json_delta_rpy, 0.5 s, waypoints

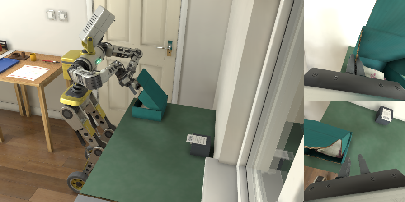R 405 -146 224, 59 1 -81, 39 -88 27, 25. L 457 118 147, 100 -3 -4, -3 -100 0, 2. Base. Camera 793 -1731 1124, -14 85 -51, 98 19 5

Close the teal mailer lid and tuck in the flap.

{"right": {"position": {"x": 6.0, "y": -10.2, "z": 32.0}, "rotation": {"roll": -8.3, "pitch": 7.5, "yaw": 12.6}, "grip": 0.27}, "left": {"position": {"x": 0.8, "y": 0.2, "z": -0.3}, "rotation": {"roll": -0.2, "pitch": -0.4, "yaw": 0.0}, "grip": 0.04}}
